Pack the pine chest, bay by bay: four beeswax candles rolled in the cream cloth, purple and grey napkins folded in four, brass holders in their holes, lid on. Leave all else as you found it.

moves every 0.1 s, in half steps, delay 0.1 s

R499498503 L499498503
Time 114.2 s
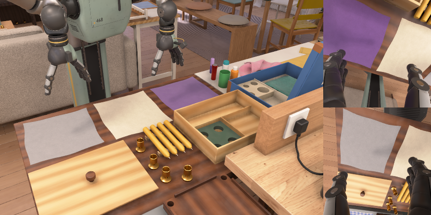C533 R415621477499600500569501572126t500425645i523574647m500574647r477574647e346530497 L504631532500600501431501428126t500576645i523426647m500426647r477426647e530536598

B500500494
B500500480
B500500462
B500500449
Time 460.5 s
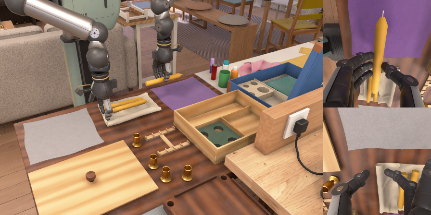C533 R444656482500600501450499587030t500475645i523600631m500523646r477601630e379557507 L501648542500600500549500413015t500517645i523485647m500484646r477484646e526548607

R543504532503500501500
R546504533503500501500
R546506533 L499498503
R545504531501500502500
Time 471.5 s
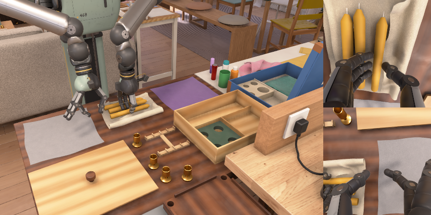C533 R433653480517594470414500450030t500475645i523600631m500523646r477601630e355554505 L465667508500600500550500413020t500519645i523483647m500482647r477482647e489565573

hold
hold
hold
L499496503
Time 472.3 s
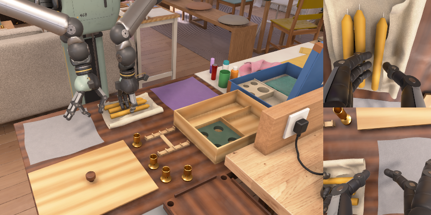C533 R433653480517594470414500450030t500475645i523600631m500523646r477601630e355554505 L465666508500600500550500413023t500521645i523480647m500481647r477480647e489564573

L500476504
L500486504
hold
hold
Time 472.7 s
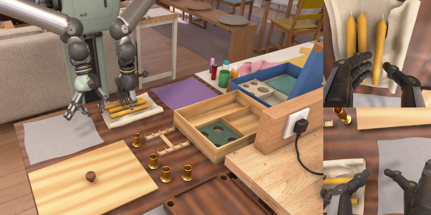C533 R433653480517594470414500450030t500475645i523600631m500523646r477601630e355554505 L465662508500600500550500413023t500521645i523480647m500481647r477480647e490562574

hold
Lt500504500i500496500m500496500r500496500
Lt500507500i500493500m500492500r500493500
Lt500510500i500490500m500489500r500490500
Lt500512500i500488500m500488500r500488500
Lt500513500i500488500m500488500r500488500
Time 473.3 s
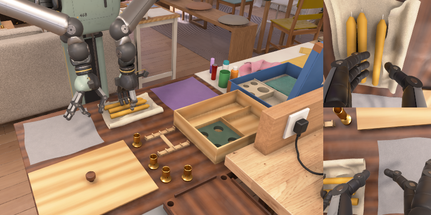C533 R433653480517594470414500450030t500475645i523600631m500523646r477601630e355554505 L465662508500600500550500413035t500526645i523475647m500474647r477475647e490562574

Lt500513500i500488500m500488500r500488500
Lt500513500i500488500m500488500r500488500
Lt500513500i500488500m500488500r500488500
Lt500513500i500488500m500488500r500488500
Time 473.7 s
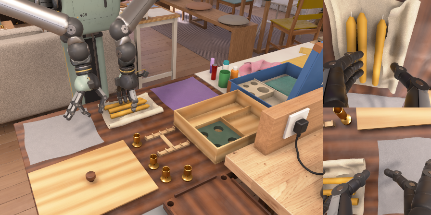C533 R433653480517594470414500450030t500475645i523600631m500523646r477601630e355554505 L465662508500600500550500413062t500540646i523461647m500460647r477461647e490562574

Lt500513500i500488500m500488500r500488500
Lt500511500i500490500m500490500r500490500
Lt500508499
Lt500504499
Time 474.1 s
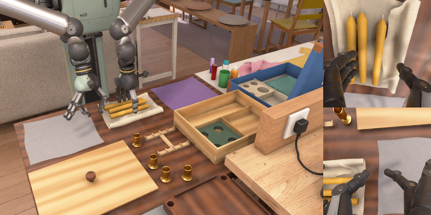C533 R433653480517594470414500450030t500475645i523600631m500523646r477601630e355554505 L465662508500600500550500413087t500552646i523449647m500448647r477449647e490562574

hold
hold
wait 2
L498498505
L497498508
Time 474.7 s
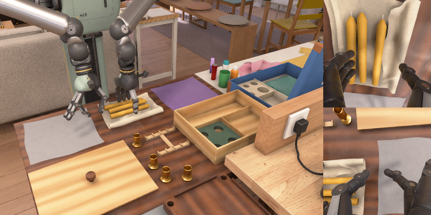C533 R433653480517594470414500450030t500475645i523600631m500523646r477601630e355554505 L465662508500600500550500413096t500557645i523444647m500444647r477444647e490562574

L496498509
L496498511
L495496512
L495496512
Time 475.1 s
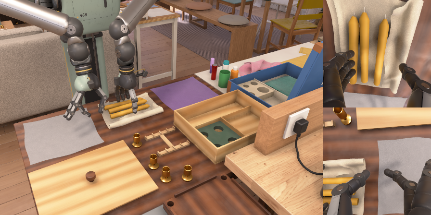C533 R433653480517594470414500450030t500475645i523600631m500523646r477601630e355554505 L464662509500600500550500413096t500558645i523444647m500444647r477444647e490562574

L495498512
L495498512
L495498512
L495498512
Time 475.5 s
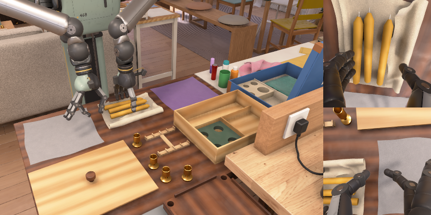C533 R433653480517594470414500450030t500475645i523600631m500523646r477601630e355554505 L463662511500600500550500413096t500558645i523444647m500444647r477444647e492561575

L495498512
L495498512
L495498512
L495498512
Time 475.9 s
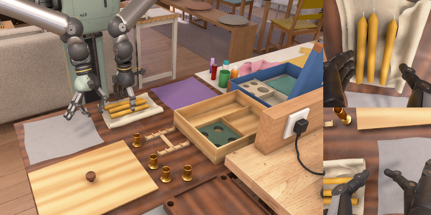C533 R433653480517594470414500450030t500475645i523600631m500523646r477601630e355554505 L462662513500600500550500413096t500558645i523444647m500444647r477444647e493561575

L496498511
L497498508
L496498506
L498498505
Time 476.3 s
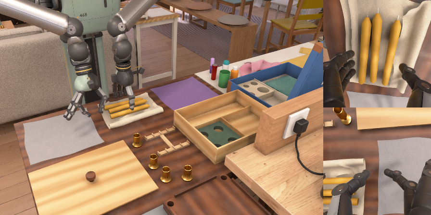C533 R433653480517594470414500450030t500475645i523600631m500523646r477601630e355554505 L461662515500600500550500413096t500558645i523444647m500444647r477444647e493560576

hold
hold
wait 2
L499504503
L501508502
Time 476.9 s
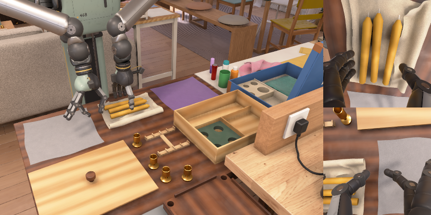C533 R433653480517594470414500450030t500475645i523600631m500523646r477601630e355554505 L461662515500600500550500413096t500558645i523444647m500444647r477444647e494560576

L502512504
L502514504
L501514502
L501514502497500499500
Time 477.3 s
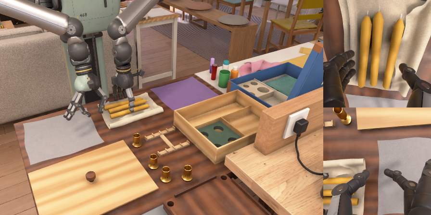C533 R433653480517594470414500450030t500475645i523600631m500523646r477601630e355554505 L461665515500600500550500413096t500558645i523444647m500444647r477444647e493562575

L501512502
L501510502
hold
hold
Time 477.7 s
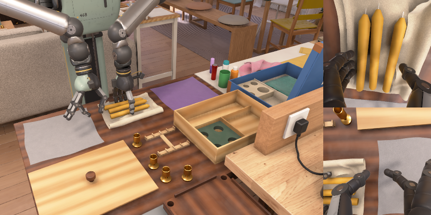C533 R433653480517594470414500450030t500475645i523600631m500523646r477601630e355554505 L461668515501600499550499413096t500558645i523444647m500444647r477444647e493564575

hold
L503498501t500494500i500502499m500502499r500502499
L504498498t500491500i500505499m500506499r500506499
L504500498t500488500i500509500m500509500r500509500
L504500498t500490500i500510500m500511500r500511500
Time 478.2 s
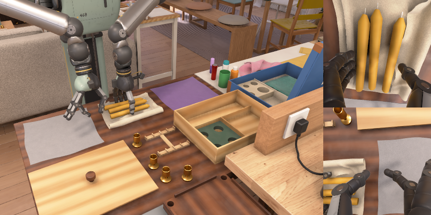C533 R433653480517594470414500450030t500475645i523600631m500523646r477601630e355554505 L461668514501600499550499413090t500554645i523446647m500446646r477446646e493564575

L504498498i500511500m500511500r500511500
L504498498t500496500i500505500m500505500r500505500
L504498498t500496500i500505500m500505500r500505500
L503498496t500505500i500500501m500501500r500501500
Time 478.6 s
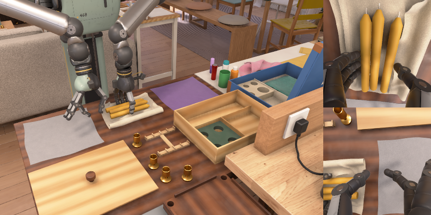C533 R433653480517594470414500450030t500475645i523600631m500523646r477601630e355554505 L462668513501600499550499413070t500545645i523457646m500457646r477457646e493565575

L503498496t500501500i500504500m500504500r500504500
L504498498i500502500m500502500r500501500
L504498498t500496500r500501500
Lt500497500m500501500r500501500
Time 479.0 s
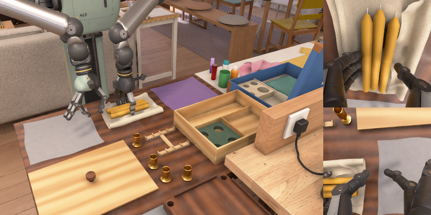C533 R433653480517594470414500450030t500475645i523600631m500523646r477601630e355554505 L462668512501600499550499414069t500546645i523459647m500459646r477459646e492565574

L502498499t500495500i500502500m500502500r500503500
hold
Lt500496500i500503500m500502500
Lt500499500i500499500m500499500r500499500
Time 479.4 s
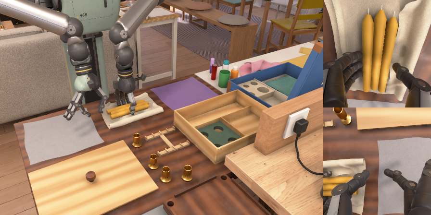C533 R433653480517594470414500450030t500475645i523600631m500523646r477601630e355554505 L463668511501600499550499413064t500542645i523461647m500461646r477461646e491565574

hold
Lt500501500
hold
hold
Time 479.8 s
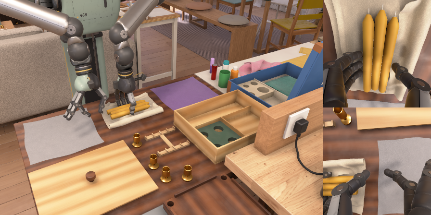C533 R433653480517594470414500450030t500475645i523600631m500523646r477601630e355554505 L463668511501600499550499413063t500541645i523460647m500461646r477461646e491565574

hold
hold
hold
Lt500501500i500499500m500499500r500499500
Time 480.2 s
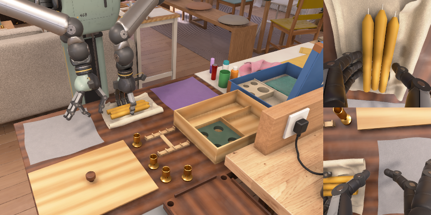C533 R433653480517594470414500450030t500475645i523600631m500523646r477601630e355554505 L463668511501600499550499413063t500541645i523460647m500460646r477461646e491565574

Lt500503500i500497500m500497500r500496500
hold
hold
Lr500499500
Lm500499500
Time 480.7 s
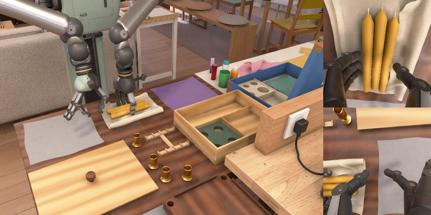C533 R433653480517594470414500450030t500475645i523600631m500523646r477601630e355554505 L463668511501600499550499413068t500544645i523458647m500458646r477457646e492565574

L500496504
L500486504
L499478503
L501468502
L502460504
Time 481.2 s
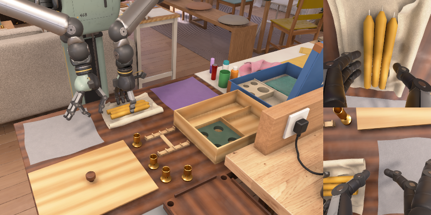C533 R433653480517594470414500450030t500475645i523600631m500523646r477601630e355554505 L463665511500600499550499413069t500544645i523458647m500457646r477457646e492563574

L510462506502508499500
L514472506501516497500
L519482506502524495500
L524488508501528493500
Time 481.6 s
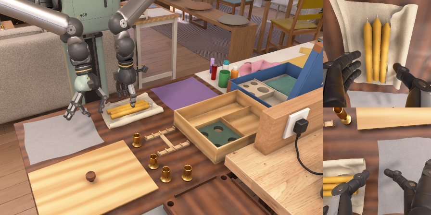C533 R433653480517594470414500450030t500475645i523600631m500523646r477601630e355554505 L465658512502600499543499410069t500544645i523458647m500457646r477457646e493558576

L527492509501530493500e492480502
L526494507501532493500
L527494509501532493500
L527492509501530493500
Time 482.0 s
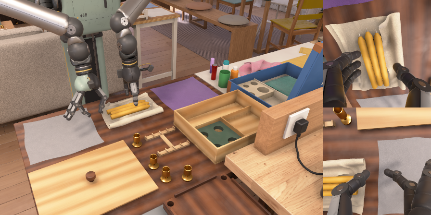C533 R433653480517594470414500450030t500475645i523600631m500523646r477601630e354554505 L471657513507600499520498402069t500544645i523458647m500457646r477457646e492554577

L527494509501530493500
L528494506501532493500
L526494507501532493500
L524496508501530493500
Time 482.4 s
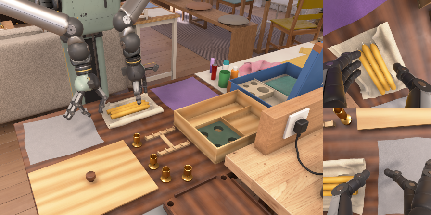C533 R433653480517594470414500450030t500475645i523600631m500523646r477601630e354554505 L477656514512599498496499400069t500544645i523458647m500457646r477457646e492550578

L523496506501530493500
L522496507501532493500
L519498506496532493500
L521498505495530494500
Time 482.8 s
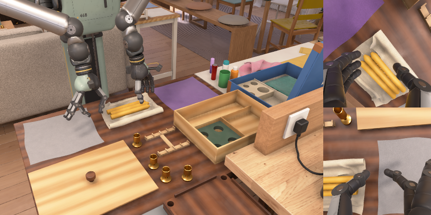C533 R433653480517594470414500450030t500475645i523600631m500523646r477601630e354554505 L481655515516599496476500403069t500544645i523458647m500457646r477457646e493547579

L519500506495530496500e523502511
L518500504495532494500e525506510
L515500503495532494500
L515500503495530494500
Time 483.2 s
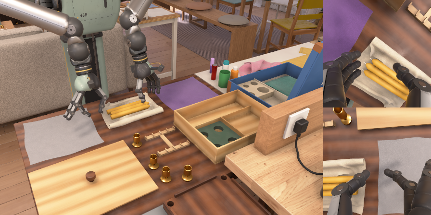C533 R433653480517594470414500450030t500475645i523600631m500523646r477601630e354554505 L486655515519597487451498413069t500544645i523458647m500457646r477457646e498546582

L515502503495530496500
L515502503495532496500e520500512
L515502503495532494500e527510513
L516502505495530494500e530510514
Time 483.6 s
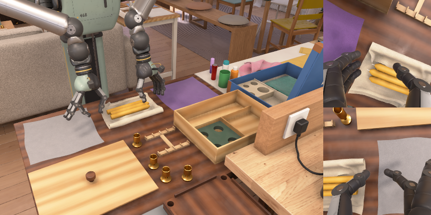C533 R433653480517594470414500450030t500475645i523600631m500523646r477601630e354554505 L489656515519596480431498427069t500544645i523458647m500457646r477457646e501544585

L515502503495530494500e527510513
L514500502495528496500e530516514
L511502504498522496500e529520512
L508500503498516496500e522518509
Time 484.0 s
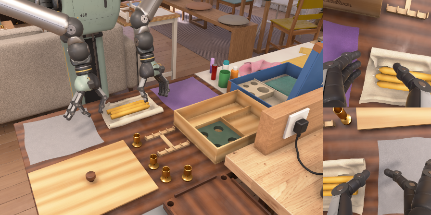C533 R433653480517594470414500450030t500475645i523600631m500523646r477601630e354554505 L492657515518595473417499444069t500544645i523458647m500457646r477457646e508546589

L504500503496510497500
L502498504497506499500e514514506
L502498504e511514504
hold
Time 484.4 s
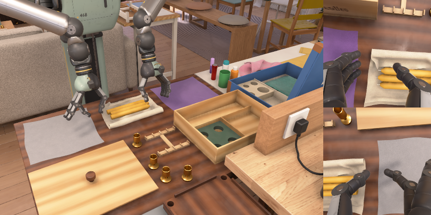C533 R433653480517594470414500450030t500475645i523600631m500523646r477601630e354554505 L493657515517594470413500450069t500544645i523458647m500457646r477457646e512548591

hold
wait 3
Lt500504501i500493501m500496501r500493501
Lt500513502i500474500m500487502r500475500
Lt500521502i500459494m500478502r500464497
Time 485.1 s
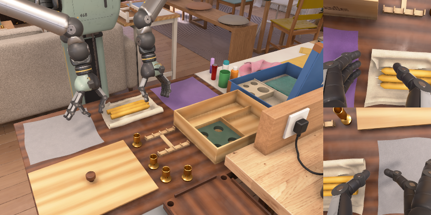C533 R433653480517594470414500450030t500475645i523600631m500523646r477601630e354554505 L493657515517594470413500450070t500545645i523456647m500457647r477456647e513549591

Lt500524500i500455487m500474499r500459490
Lt500521498i500467486m500480498r500468488
Li500479487r500479489
Li500488491r500487491
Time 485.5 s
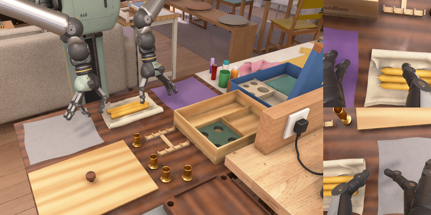C533 R433653480517594470414500450030t500475645i523600631m500523646r477601630e354554505 L493657515517594470413500450114t500565647i523414641m500433648r477418642e512549591

Lt500504499r500493494
Rt500501500i500502498 Lt500499500m500501500r500494495
Ri500503497m500499500 Lt500494500m500505500
Lt500490500m500508500
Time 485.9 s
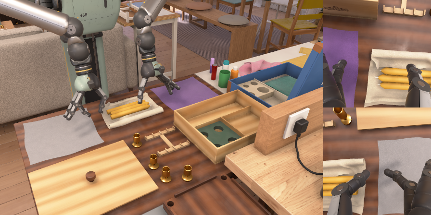C533 R433653480517594470414500450030t500475645i523600631m500523646r477601630e354554505 L493657515517594470413500450126t500575645i523397629m500426647r477401632e512549591

Lt500489500m500510500
Ri500504496 Lt500491500m500510500
Lt500492500m500511500
Lt500494499m500511499
